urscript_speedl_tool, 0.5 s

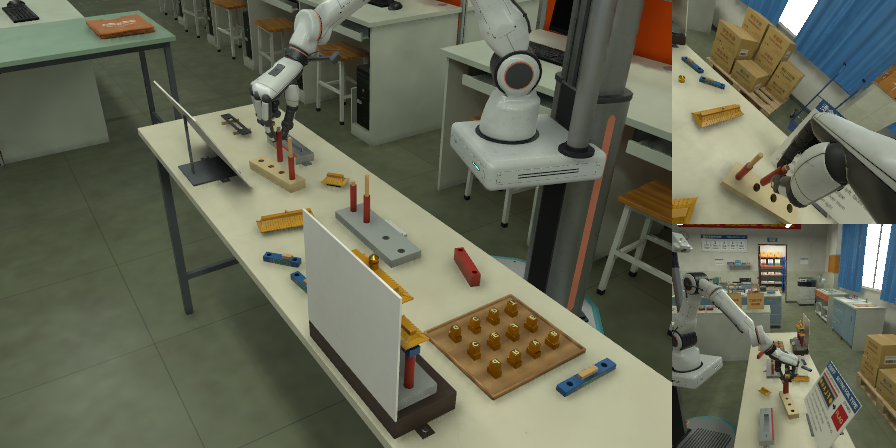R -167 643 1524, -4 100 -4, -77 -5 -64, 2, tips 22 49 176, 23 81 178, 10 64 90, -14 60 80, -31 59 72. Base. Camera 781, -1 52 86, 100 2 0

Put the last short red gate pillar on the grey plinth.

speedl(in_tool([0.052, 0.022, -0.185, 0.01, 0.00, -0.08]), a=5)
rq_move(255)
set_thumb([0.000, 0.000, 0.000])
set_index([0.000, 0.000, 0.000])
set_middle([0.000, 0.000, 0.000])
set_ring([0.000, 0.000, 0.000])
set_little([0.000, 0.000, 0.000])
set_base([0.000, 0.000, 0.000])
